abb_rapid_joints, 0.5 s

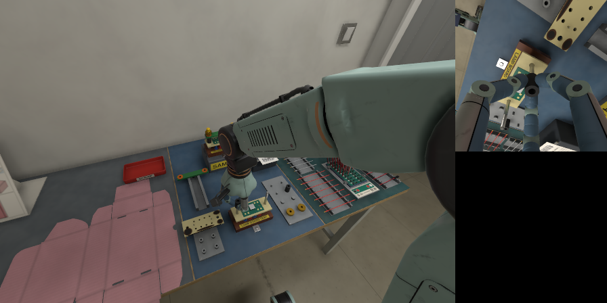R joints -8 -3 121 -4 50 10, 347 44 121, 2 -3 -100, 100 1 2, 13, tips 0 -14 147, 13 7 147, -13 8 147. Torso joints 153. Base. Camera 61 181 611, 70 -26 -66, -34 -94 0
MoveAbsJ [-8.5,-2.6,121.1,-4.3,49.7,10.5], vmax, fine, tool0;
g_MoveTo 13.1;
Set_thumb [0.0,-13.5,146.8];
Set_index [12.8,7.1,146.8];
Set_middle [-13.2,8.1,146.9];
Set_torso [153.2];
Set_base [0.0,0.0,0.0];

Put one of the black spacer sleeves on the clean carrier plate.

MoveAbsJ [-8.4,-1.9,121.7,-4.3,48.4,10.5], vmax, fine, tool0;
g_MoveTo 0.0;
Set_thumb [0.0,-9.5,145.0];
Set_index [7.6,5.0,144.6];
Set_middle [-8.3,4.7,144.1];
Set_base [-0.1,0.1,0.0];
